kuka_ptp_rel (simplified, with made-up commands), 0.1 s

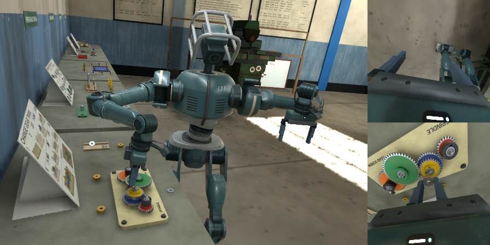R joints 82 47 -81 95 -103 100 -51, 496 -268 100, 3 -17 -99, 99 14 0, 27. L joints 148 95 -122 132 -75 112 -139, 272 373 208, -1 0 -100, 0 -100 0, 110. Torso joints 399. Base. Camera 1277 -156 607, -94 5 -34, 2 99 10

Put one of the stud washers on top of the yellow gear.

R: PTP_REL {A1 -0.06, A2 -0.41, A3 -0.06, A4 -0.36, A5 -0.10, A6 -0.09, A7 0.06}
R: GRIP(15.0)
